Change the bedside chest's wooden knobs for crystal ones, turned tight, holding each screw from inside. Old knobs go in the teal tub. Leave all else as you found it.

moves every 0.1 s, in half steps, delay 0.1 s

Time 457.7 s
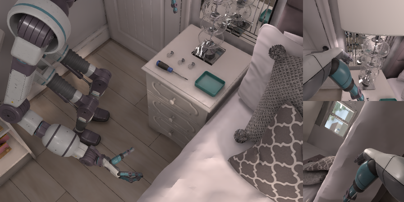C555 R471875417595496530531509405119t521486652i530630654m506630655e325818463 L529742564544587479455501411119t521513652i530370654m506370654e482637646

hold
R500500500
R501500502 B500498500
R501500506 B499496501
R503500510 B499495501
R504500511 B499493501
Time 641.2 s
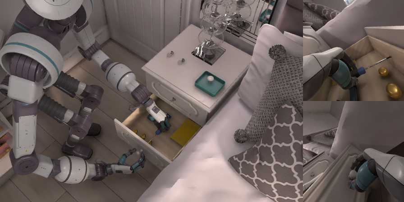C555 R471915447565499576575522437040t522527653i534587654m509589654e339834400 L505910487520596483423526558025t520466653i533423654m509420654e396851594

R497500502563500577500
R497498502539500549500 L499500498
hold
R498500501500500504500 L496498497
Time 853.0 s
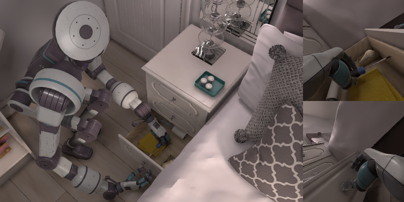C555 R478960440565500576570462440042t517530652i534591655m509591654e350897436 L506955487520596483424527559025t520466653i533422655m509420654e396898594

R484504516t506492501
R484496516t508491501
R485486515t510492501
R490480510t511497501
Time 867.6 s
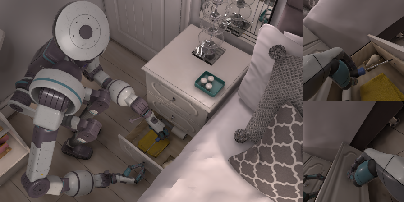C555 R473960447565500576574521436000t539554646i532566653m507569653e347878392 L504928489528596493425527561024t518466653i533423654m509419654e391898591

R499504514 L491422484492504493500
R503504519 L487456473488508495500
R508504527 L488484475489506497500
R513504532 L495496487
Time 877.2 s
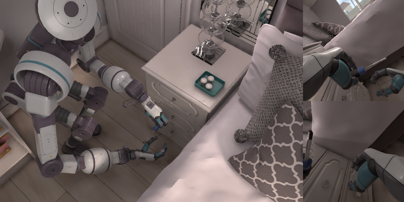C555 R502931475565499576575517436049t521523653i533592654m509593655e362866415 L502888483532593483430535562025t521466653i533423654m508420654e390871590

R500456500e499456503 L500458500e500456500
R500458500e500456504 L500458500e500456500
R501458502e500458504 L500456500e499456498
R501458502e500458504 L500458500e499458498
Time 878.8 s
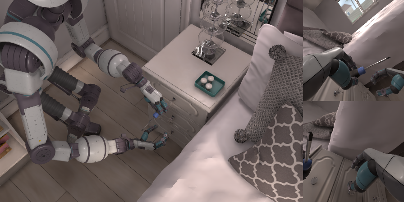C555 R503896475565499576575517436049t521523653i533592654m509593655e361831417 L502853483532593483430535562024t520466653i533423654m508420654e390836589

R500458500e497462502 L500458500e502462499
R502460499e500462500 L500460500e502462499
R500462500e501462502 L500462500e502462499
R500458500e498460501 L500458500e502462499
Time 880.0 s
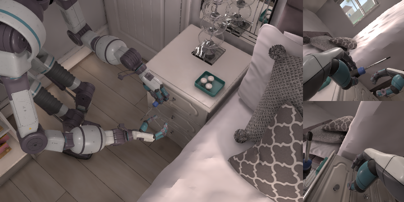C555 R503869474565500576575517436049t521523653i533592654m509593655e360805419 L502826483532593483430535562024t520466653i533423654m508420654e390810589

R497478502e505466504 L498478501501500502500e497464502
R497486502e500478504 L498486501e498476501
R497494502501500502500e497490502 L498494501e497490499
R498498501e497498499 L498496501e497498499
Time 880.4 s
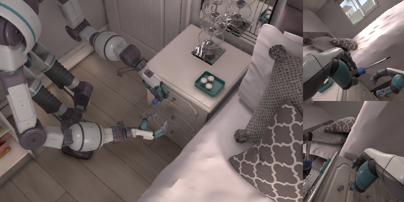C555 R502866475565500576575517436049t521523653i533592654m509593655e361800420 L502823484531594484429534562024t520466653i533423654m508420654e389805589

Re497500499
hold
hold
hold
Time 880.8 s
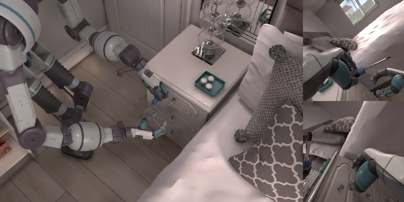C555 R501866475565500576575518436049t521523653i533592654m509593655e361800420 L502823484531594484429534562024t520466653i533423654m508420654e389805589

L512472514499494503500
L520450528497488504500
L517456534498478505500e504500491
L509480536500468509500e495502487
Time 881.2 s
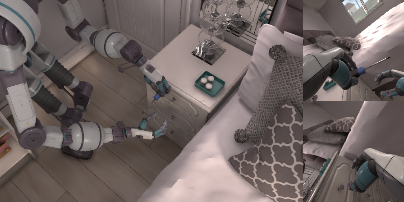C555 R502866475565500576575518436049t521523653i533592654m509593655e361800420 L504816489530594485423533555024t520466653i533423654m508420654e390805588

L506492536500464509500e490504483
L504494532500464509500e492504482
L504494532500464509500e497504483
L503496535500462509500e504502486
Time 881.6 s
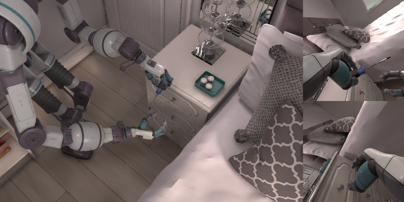C555 R502866475565500576575518436049t521523653i533592654m509593655e361800420 L505815497526596493408527530024t520466653i533423654m508420654e389805585

L503498535500462509500e508502489
L503496535500462509500e515502490
L503496535500462509500e520502491
L504496532500464509500e527502492
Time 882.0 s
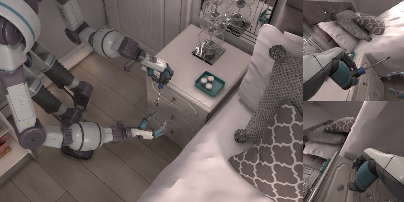C555 R502866475565500576575518436049t521523653i533592654m509593655e361800420 L506815504521598498402521506024t520466653i533423654m508420654e391806583

L504494532500464509500e533500493
L505496534501464511500e536498494
L506494536501462511500e539498497
L506496536500462509500e542496497
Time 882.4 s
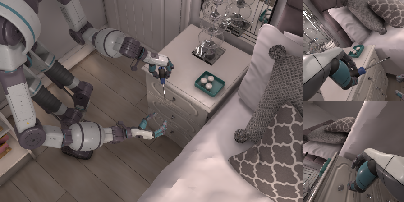C555 R502866475565500576575517436049t521523653i533592654m509593655e361800420 L507814512514599502403514480024t520466653i533423654m508420654e398805583

L506498536500464509500e543496499
L504498537501464511500e542496497
L506502540502462508500e527500487
L508508544501462506500e510502476
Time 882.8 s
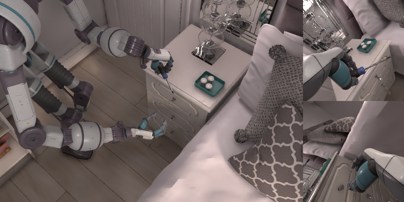C555 R502866475565500576575518436049t521523653i533592654m509593655e361800420 L508814521506600505413508452024t520466653i533423654m508420654e405805582

L509516550500462504500e498504476
L510520556501462502500
L510524559503462501500i497518493m500517493
L510528556503464501500
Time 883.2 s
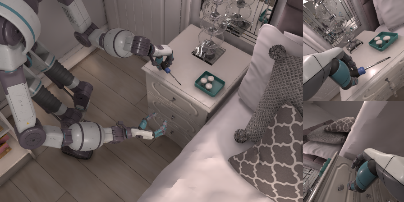C555 R502866475565500576575518436049t521523653i533592654m509593655e361800420 L509818532503600506427506432024t520466653i533423654m509420654e403806577

L509534550502468499500
L509540541502474499500e494502494
L505544525502484499500e493500499
L501542511e489500501
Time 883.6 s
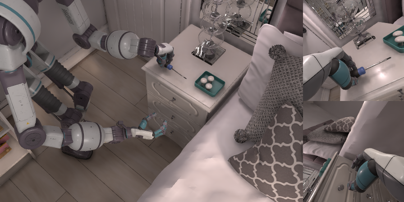C555 R502866475565500576575518436049t521523653i533592654m509593655e361800420 L511827540502600507441507419024t520466653i532423654m509420654e402806576

L498526501
L500508500500500500500
hold
hold
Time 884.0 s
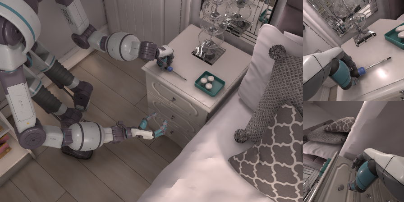C555 R502866475565500576575518436049t521523653i533592654m509593655e361800420 L511830540502600507441507419024t520466653i532423654m509420654e400806576

hold
L500500500
L500504500
hold
L500504500
L500504500
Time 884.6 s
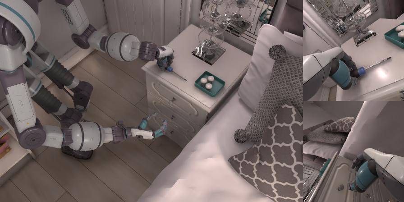C555 R502866475565500576575518436049t521523653i533592654m509593655e361800420 L511830540502600507441507419024t520466653i532423654m509420654e400806576

L500506500
L500504500
L500500500
hold
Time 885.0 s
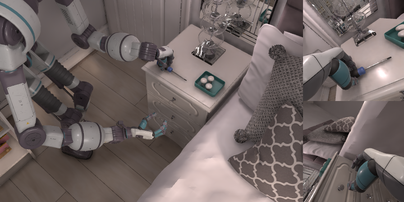C555 R502866475565500576575518436049t521523653i533592654m509593655e361800420 L511831541502600507441507419024t519466653i532423654m509420654e400806576

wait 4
L499500498500502500500t503467488i498514495m499514494
Lt501486497i499506498m500506498
L500500500t500501500i500501500m500501500
Li501500500m500500499
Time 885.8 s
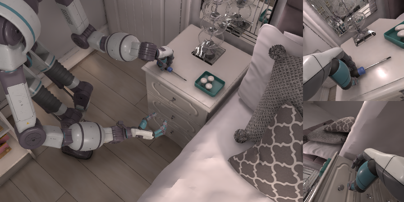C555 R502866475565500576575517436049t521523653i533592654m509593655e361800420 L511831540502600507441507420026t520467653i532422654m509419654e400806576

Li500499500m500499500
L500496500500498500500t500500499
L499468498t500501499i499498499m500498500
L497436495t500504500i500493500m500494500
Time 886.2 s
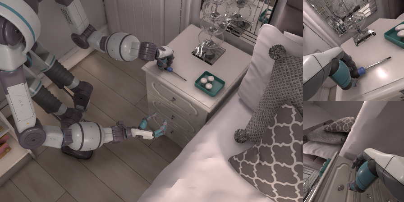C555 R502866475565500576575518436049t521523653i533592654m509593655e361800420 L511830540502600507441507419030t519470653i533421654m509418654e400806575

L482418485t501507500i501489500m500491500e521498488
L466418471t501508500i501489500m500490500e515500482
L449426457t501505500i501493500m500495500e497504461
L439436447e465506421
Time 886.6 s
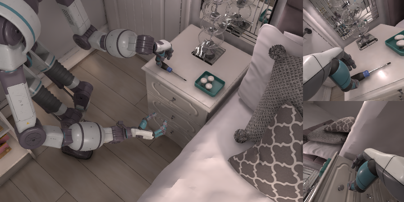C555 R502866475565500576575517436049t521523653i533592654m509593655e361800420 L506813536503600507441507419048t520477653i533409654m509407654e402806571

L437446444e444504396
L439452447e442498395
L450460459e453496416
L463470470e466494439
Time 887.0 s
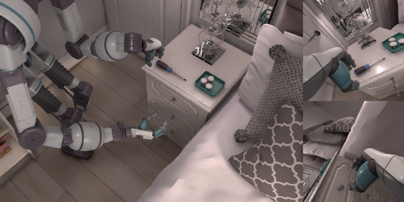C555 R502866475565499576575518436049t521523653i533592654m509593655e361800420 L493801526503600506442507419050t520478653i534407654m509407654e391806551

L481484483e482496464
L493496492
hold
hold
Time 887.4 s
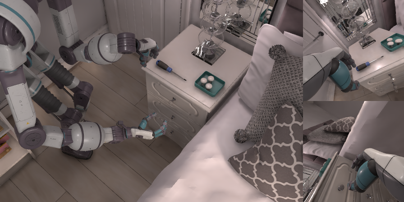C555 R502866475565500576575518436049t521523653i533592654m509593655e361800420 L490798523502600507442507419050t520478653i534407654m509407654e388806546

hold
hold
hold
hold
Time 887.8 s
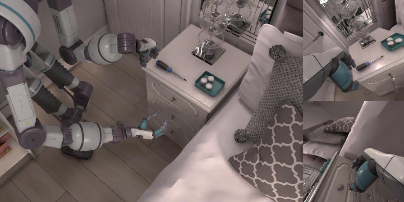C555 R502866475565500576575517436049t521523653i533592654m509593655e361800420 L490798523502600507442507419050t520478653i534407654m509407654e388806546

hold
hold
hold
hold
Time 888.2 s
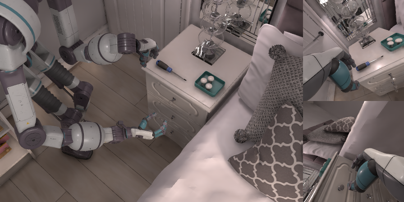C555 R502866475565500576575517436049t521523653i533592654m509593655e361800420 L490798523502600507442507419050t520478653i534407654m509407654e388806546

done
